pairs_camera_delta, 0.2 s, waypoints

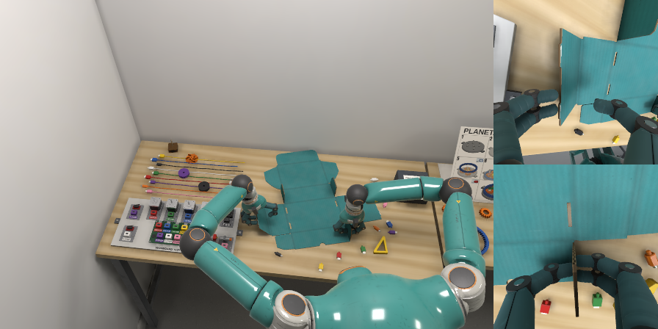R 384 255 1601, 5 65 76, 99 -14 6, 0, tips 0 -9 129, 12 6 130, -12 6 130. L 63 205 1599, 33 58 74, 93 -33 -16, 46, tips 0 32 130, 12 -31 131, -12 -32 131. Base. Camera 1406, -3 -65 -76

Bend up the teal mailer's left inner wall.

R: position x=-9 y=+1 z=+1 rotation rx=+0.0 ry=-0.4 rz=-0.4 thumb thumb_x=+0 thumb_y=+15 thumb_z=-13 index index_x=+0 index_y=-11 index_z=-5 middle middle_x=+0 middle_y=-10 middle_z=-5 | L: position x=-7 y=+24 z=-16 rotation rx=-0.5 ry=-2.6 rz=+2.3 thumb thumb_x=+0 thumb_y=+0 thumb_z=+0 index index_x=+0 index_y=+0 index_z=+0 middle middle_x=+0 middle_y=+0 middle_z=+0 | base forward=+0 left=+0 turn_left=+0.0
